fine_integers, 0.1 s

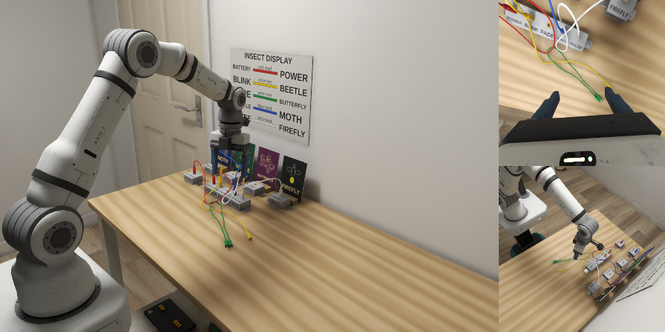R 622 84 988, -12 -4 -99, 37 -93 0, 87. Base. Camera -136 -766 1465, 65 66 -37, 71 -71 -1
62206,8415,98828,30611,5860,-1931,8714,0,0,0

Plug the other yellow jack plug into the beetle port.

60178,2087,100217,29574,5786,-5888,9514,-14,0,0
